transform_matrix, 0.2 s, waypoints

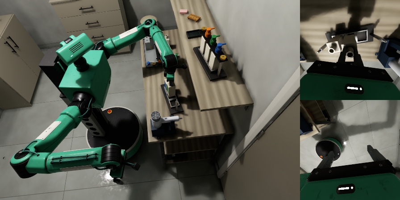R 403 -565 330, 0 0 -100, 0 -100 0, 110. L 594 80 198, 1 0 -100, 0 -100 0, 23. Base. Camera 650 -773 1250, -15 55 -82, 99 11 -10
right matrix: 1.000 0.000 -0.002 0.403 0.000 -1.000 0.002 -0.565 -0.002 -0.002 -1.000 0.330; gripper: 0.110
left matrix: 1.000 -0.002 0.010 0.594 -0.002 -1.000 0.000 0.080 0.010 -0.001 -1.000 0.198; gripper: 0.023
base: 0.000 0.000 0.000

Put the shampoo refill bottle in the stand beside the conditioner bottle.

right matrix: 1.000 0.000 -0.001 0.403 0.000 -1.000 0.001 -0.565 -0.001 -0.001 -1.000 0.331
left matrix: 1.000 -0.002 0.009 0.594 -0.002 -1.000 0.001 0.080 0.009 -0.001 -1.000 0.183; gripper: 0.017
base: 0.000 -0.001 -0.001
